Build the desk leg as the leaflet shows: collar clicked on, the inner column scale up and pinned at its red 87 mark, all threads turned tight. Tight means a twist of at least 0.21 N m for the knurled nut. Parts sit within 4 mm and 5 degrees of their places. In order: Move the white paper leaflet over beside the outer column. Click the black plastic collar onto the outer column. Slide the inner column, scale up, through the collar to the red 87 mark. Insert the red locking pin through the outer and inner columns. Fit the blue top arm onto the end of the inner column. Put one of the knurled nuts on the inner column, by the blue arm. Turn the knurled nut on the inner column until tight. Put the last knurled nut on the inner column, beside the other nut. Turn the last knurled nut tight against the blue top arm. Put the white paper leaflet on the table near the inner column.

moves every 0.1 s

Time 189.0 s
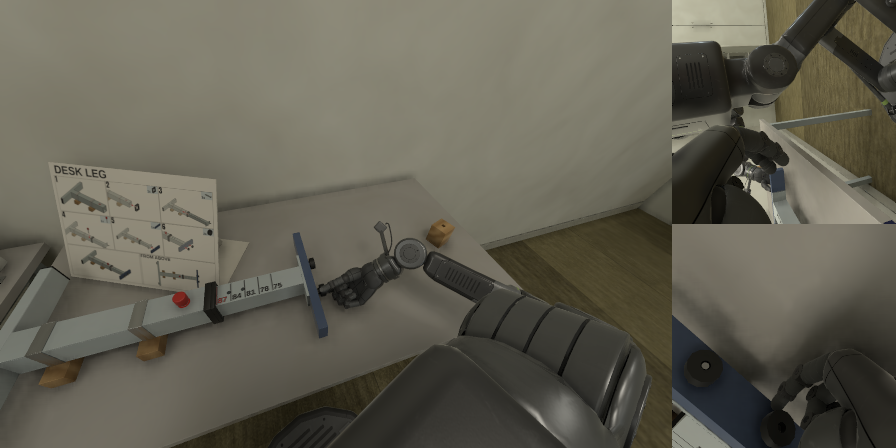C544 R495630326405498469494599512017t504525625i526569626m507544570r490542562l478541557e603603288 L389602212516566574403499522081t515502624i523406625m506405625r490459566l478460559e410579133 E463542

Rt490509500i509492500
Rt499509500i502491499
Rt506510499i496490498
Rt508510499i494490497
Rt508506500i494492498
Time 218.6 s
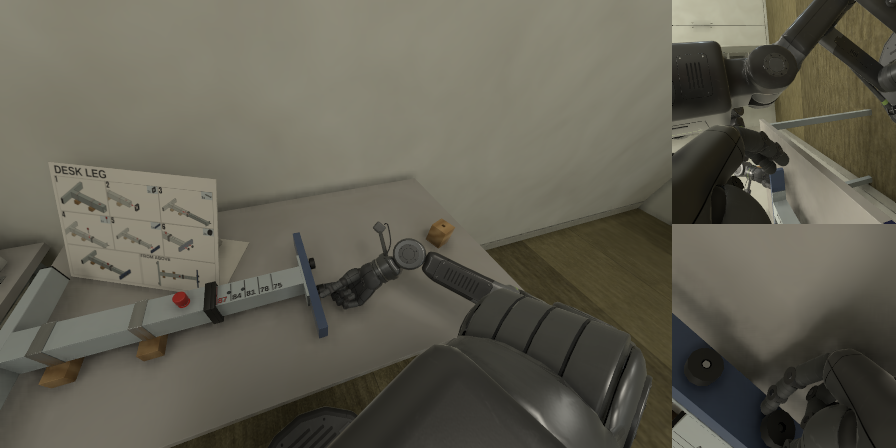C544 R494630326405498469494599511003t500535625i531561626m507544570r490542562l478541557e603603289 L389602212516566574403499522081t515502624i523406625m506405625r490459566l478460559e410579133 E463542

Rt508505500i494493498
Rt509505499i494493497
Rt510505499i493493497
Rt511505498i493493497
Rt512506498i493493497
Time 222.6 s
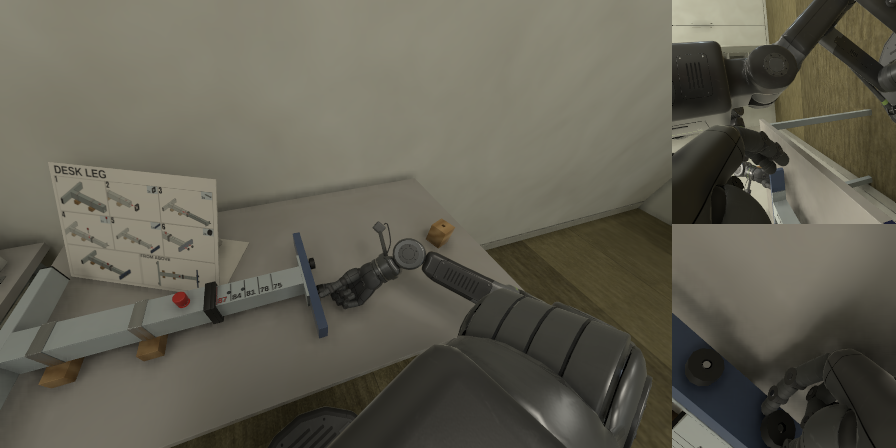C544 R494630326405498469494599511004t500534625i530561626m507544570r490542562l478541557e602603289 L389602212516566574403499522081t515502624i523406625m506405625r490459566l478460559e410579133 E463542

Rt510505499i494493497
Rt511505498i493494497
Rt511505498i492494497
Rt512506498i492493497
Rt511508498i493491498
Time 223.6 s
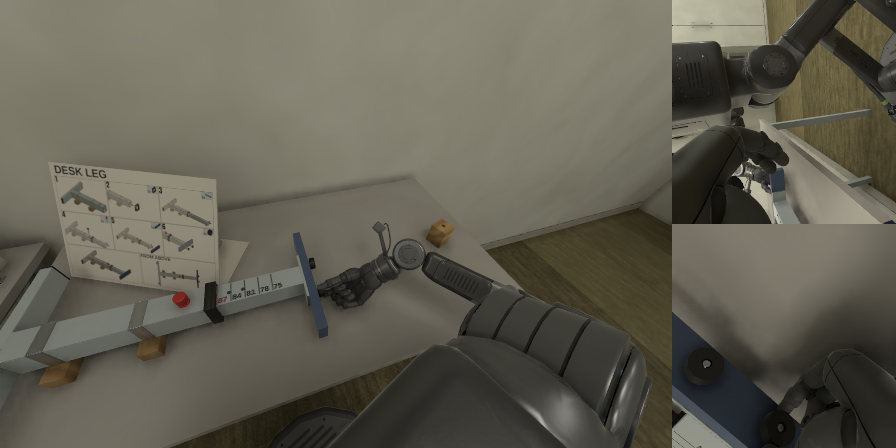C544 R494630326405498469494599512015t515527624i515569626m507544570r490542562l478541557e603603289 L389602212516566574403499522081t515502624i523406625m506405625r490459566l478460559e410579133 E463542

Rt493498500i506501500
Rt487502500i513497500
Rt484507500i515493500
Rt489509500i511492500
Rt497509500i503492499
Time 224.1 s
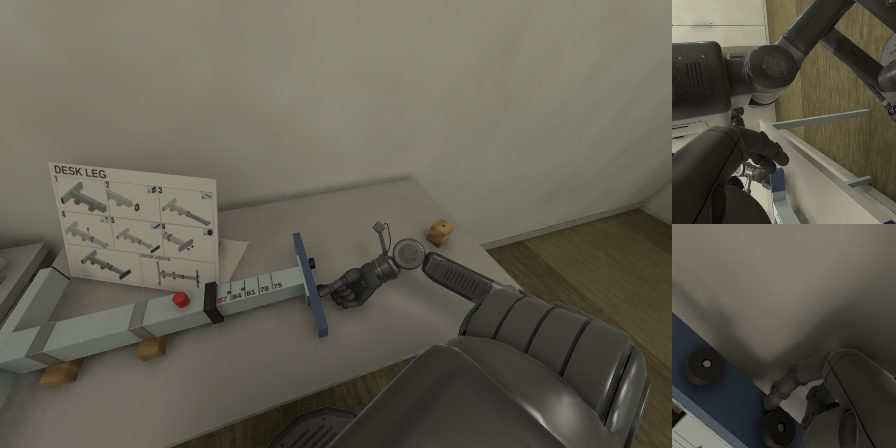C544 R494630326405498469494599511011t498529625i531565626m507544570r490542562l478541557e603603289 L389602212516566574403499522081t515502624i523406625m506405625r490459566l478460559e410579133 E463542

Rt505510500i497490498
Rt508510500i494490498
Rt509506500
Ri494493498
Rt509505499
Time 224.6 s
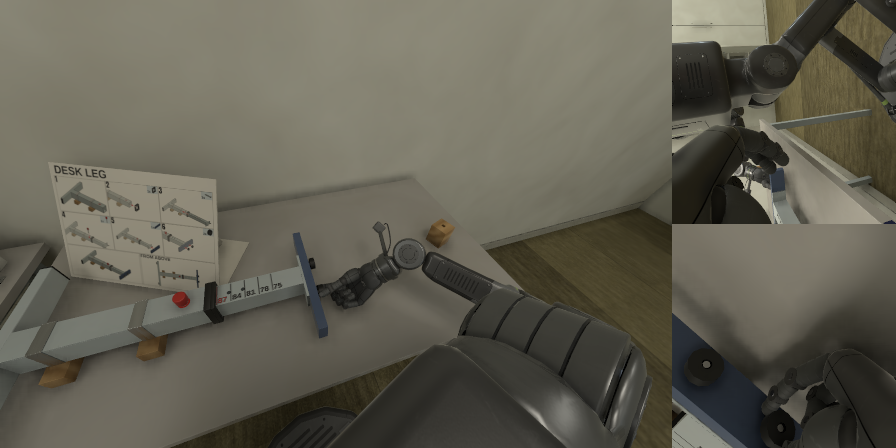C544 R494630326405498469494599511004t501534625i529561626m507544570r490542562l478541557e603603289 L389602212516566574403499522081t515502624i523406625m506405625r490459566l478460559e410579133 E463542

Rt510505499i493494497
Rt511505498i493493497
Rt512506498i493493497
Rt511507498i493492497
Rt511509498i494491497
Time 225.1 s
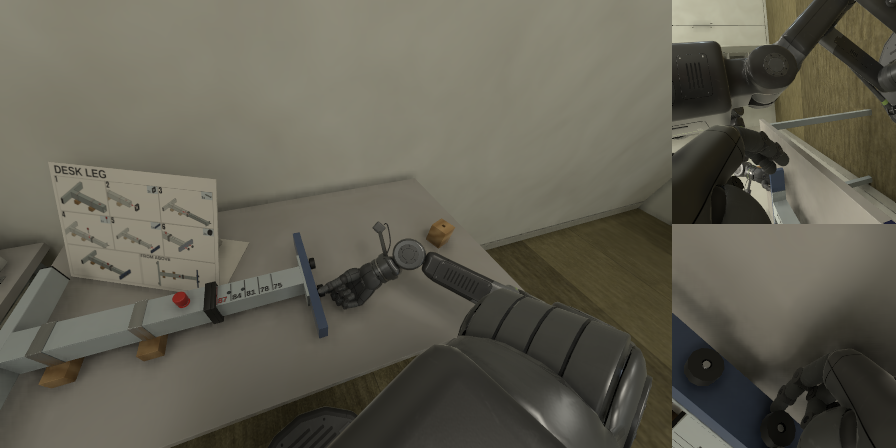C544 R494631326405498469494599512012t509529625i521567626m507544570r490542562l478541557e603603289 L389602212516566574403499522081t515502624i523406625m506405625r490459566l478460559e410579133 E463542

hold
Rt504499500i497500500
Rt501496500i498503500
Rt500495500i499504500
Rt496497499i504502499
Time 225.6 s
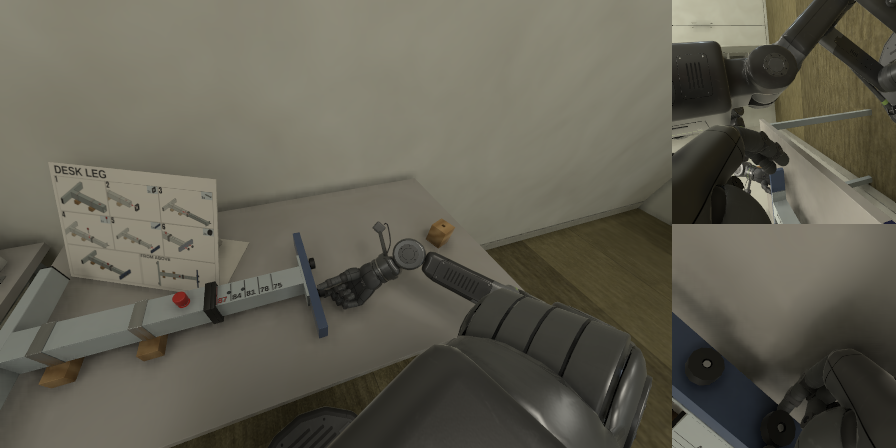C544 R494630326405498469494599512017t515525625i515570626m507544570r490542562l478541557e603603289 L389602212516566574403499522081t515502624i523406625m506405625r490459566l478460559e410579133 E463542

Rt490500500i511499500
Rt485505500i515495500
Rt486508500i514492500
Rt493509499i506492499
Rt502510499i499491499
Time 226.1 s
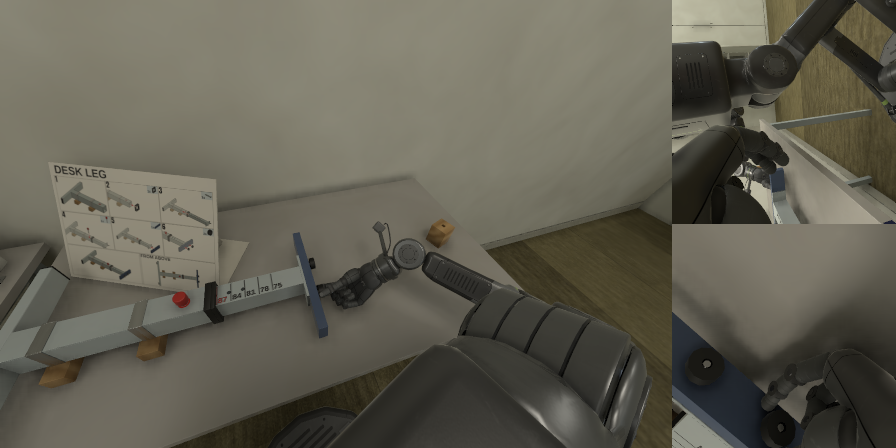C544 R494630326405498469494599511011t498528625i532565626m507544570r490542562l478541557e603603289 L389602212516566574403499522081t515502624i523406625m506405625r490459566l478460559e410579133 E463542

Rt508511499i494490498
Rt509507500i494492498
Rt508505500
Rt509505500i495493498
Rt509505499i494493497
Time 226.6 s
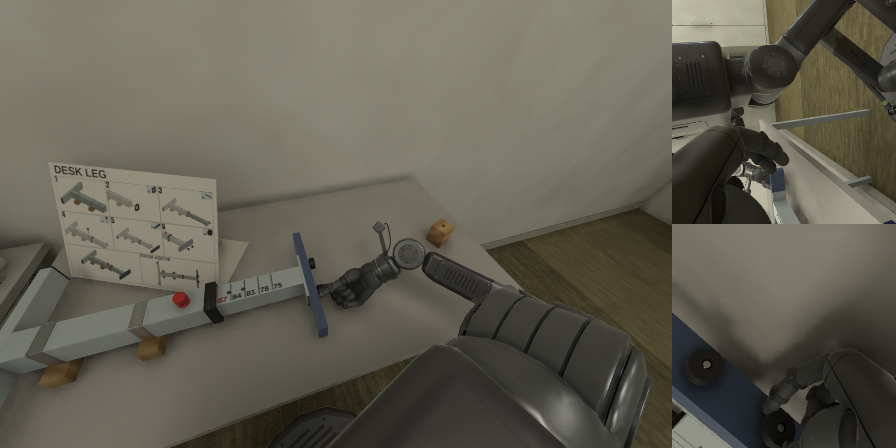C544 R494630326405498469494599512005t501533625i529562626m507544570r490542562l478541557e603603289 L389602212516566574403499522081t515502624i523406625m506405625r490459566l478460559e410579133 E463542

Rt511505498i493494497
Rt512505498i493493497
Rt512507498i493492497
Rt511508498i493491498
Rt510509498
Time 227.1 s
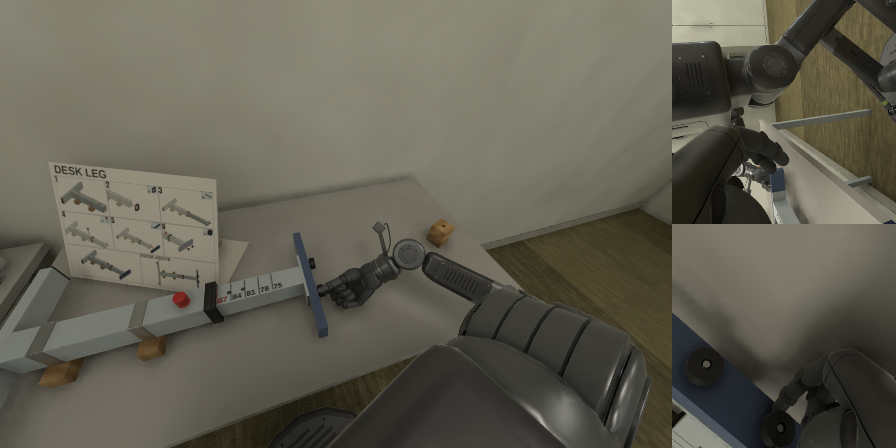C544 R494631326405498469494599512013t510528625i519567626m507544570r490542562l478541557e603603289 L389602212516566574403499522081t515502624i523406625m506405625r490459566l478460559e410579133 E463542

Rt505499500i496500500
Rt502497499i498501499
Rt501495499i499504499
Rt498496500i502503500
Rt492499500i508500500
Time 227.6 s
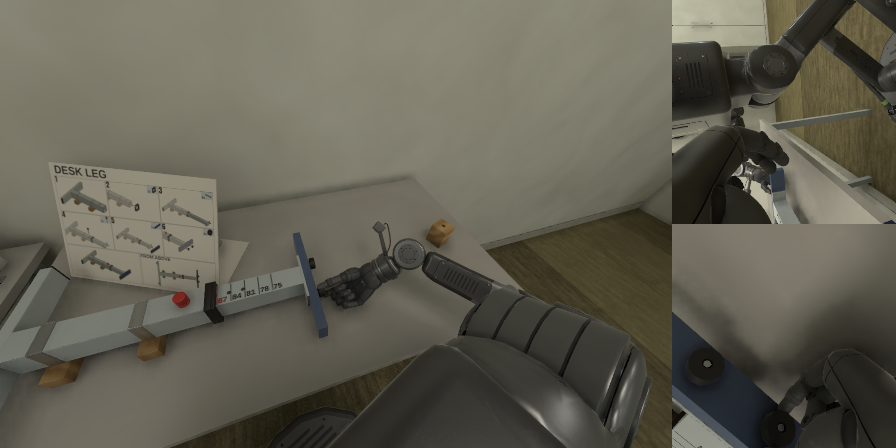C544 R494630326405498469494599512020t514523624i515571625m507544570r490542562l478541557e603603289 L389602212516566574403499522081t515502624i523406625m506405625r490459566l478460559e410579133 E463542

Rt486504500i514496500
Rt485508500i515492500
Rt490509500i509492500
Rt498509500i501491499
Rt506510500i496490498
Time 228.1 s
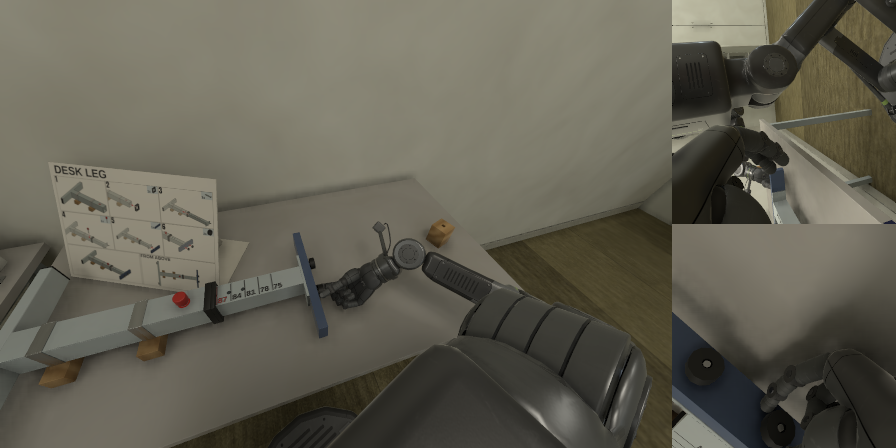C544 R494630326405498469494599511006t497532625i532562626m507544570r490542562l478541557e603603289 L389602212516566574403499522081t515502624i523406625m506405625r490459566l478460559e410579133 E463542

R499500500t509510499i494490497
Rt509506500i495493498
Rt509505500i495493498
Ri494494498
Rt510505499i493494498
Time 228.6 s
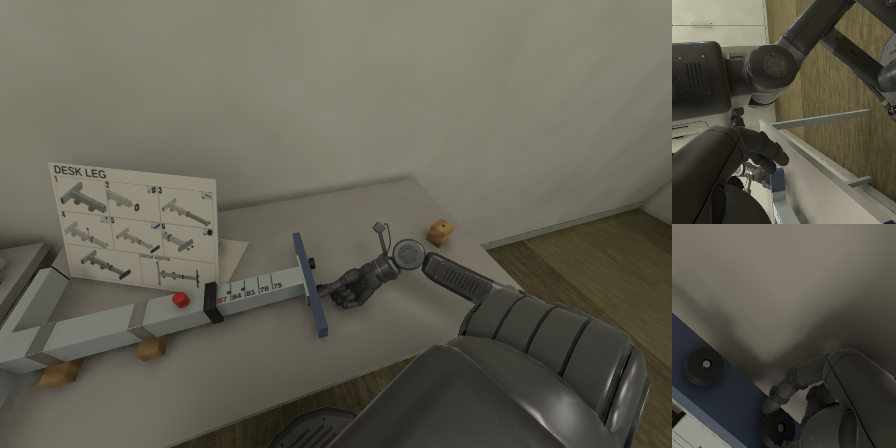C544 R494631326405498469494599512005t501534625i529561626m507544570r490542562l478541557e602603288 L389602212516566574403499522081t515502624i523406625m506405625r490459566l478460559e410579133 E463542

Rt511505498i492494497
Rt512506498i493493497
Rt511507498i493492497
Rt510509497i494491497
Rt509510497
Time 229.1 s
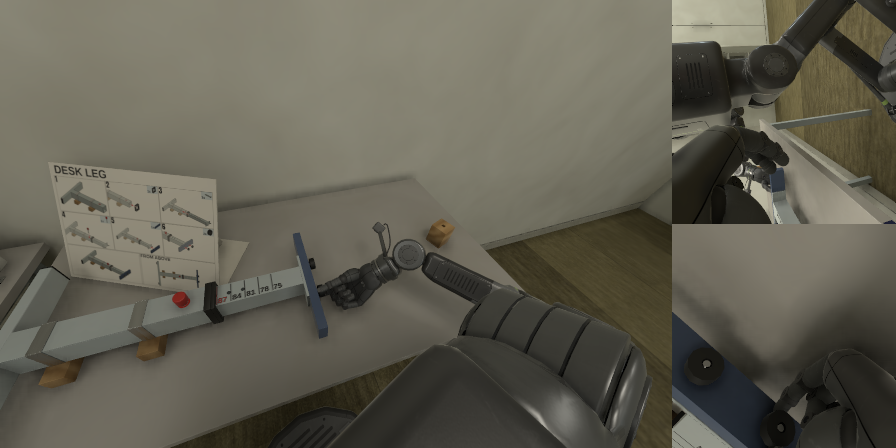C544 R494631326405498469494599512013t511528625i517567626m507544570r490542562l478541557e603603288 L389602212516566574403499522081t515502624i523406625m506405625r490459566l478460559e410579133 E463542

Rt504498500i498501500
R500499502t502495500i500504500
Rt500495500
Rt494498500i505501500
Rt488502500i512498500
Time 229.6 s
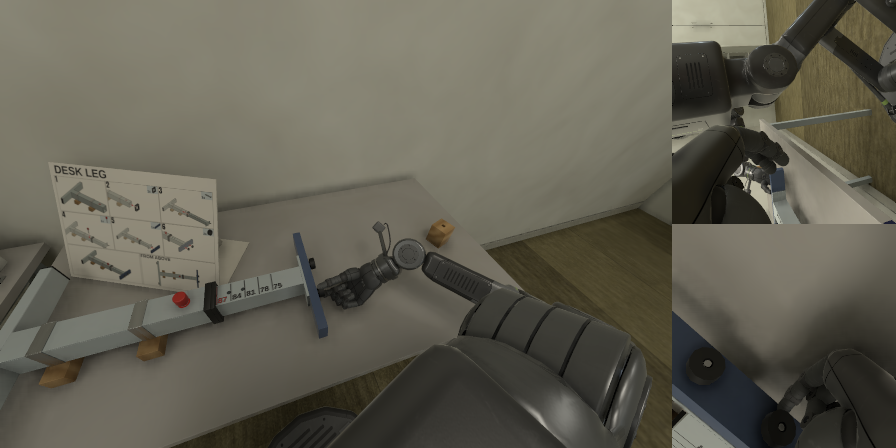C544 R494630326405498469494599512020t513523625i516571626m507544570r490542562l478541557e603603289 L389602212516566574403499522081t515502624i523406625m506405625r490459566l478460559e410579133 E463542

Rt484506500i515494500
Rt487508500i512492500
Rt495509499i504492499
Rt504511499i498491498
Rt508511499i494490498
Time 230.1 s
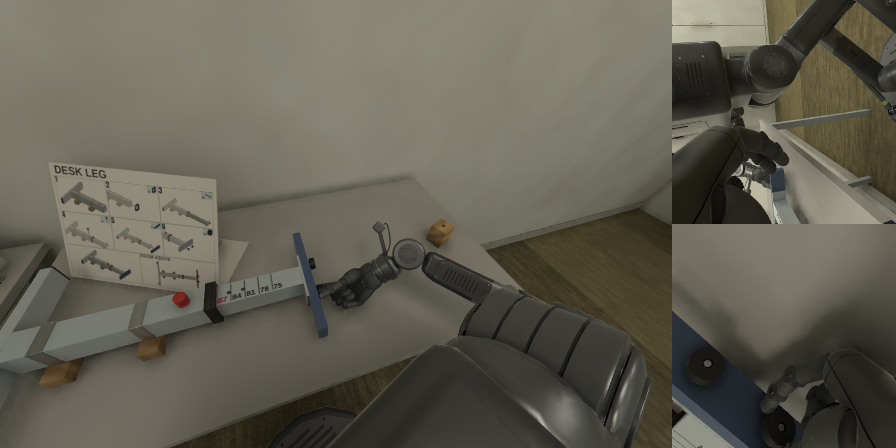C544 R494630326405498469494599511004t499534624i531561625m507544570r490542562l478541557e603603289 L389602212516566574403499522081t515502624i523406625m506405625r490459566l478460559e410579133 E463542

Rt509506500
Ri495493498
Rt509504500i495493498
Rt510505499i494494497
Rt511505498i493494497
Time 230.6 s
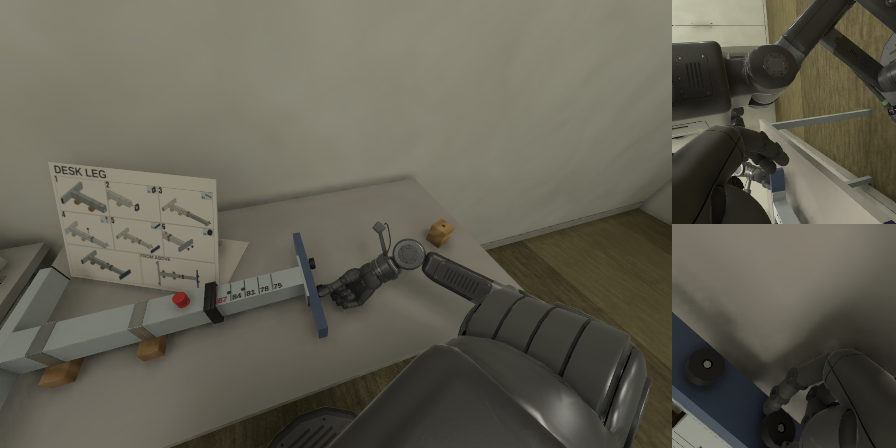C544 R494630326405498469494599512006t502533625i528563626m507544570r490542562l478541557e603603289 L389602212516566574403499522081t515502624i523406625m506405625r490459566l478460559e410579133 E463542

Rt511505498i492493497
Rt512507498i493492497
Rt511508498i494491497
Rt509509497i495490497
Rt504499500i496500500
